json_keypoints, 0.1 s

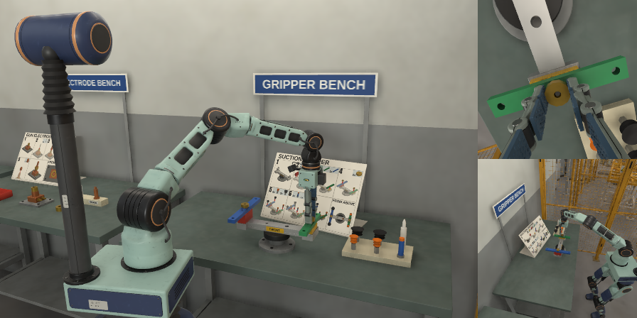R 501 -419 990, 3 0 -100, 96 -28 3, 29. Base. Camera -952 -464 1581, 95 20 -25, 20 -98 -3
{"arm": {"points": [497.6, -418.3, 1109.8, 477.4, -411.7, 989.3, 524.0, -425.4, 990.5]}, "base": [0.0, 0.0, 0.000]}

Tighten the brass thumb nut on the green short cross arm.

{"arm": {"points": [495.8, -419.5, 1108.9, 485.1, -405.4, 988.6, 513.7, -432.9, 989.4]}}
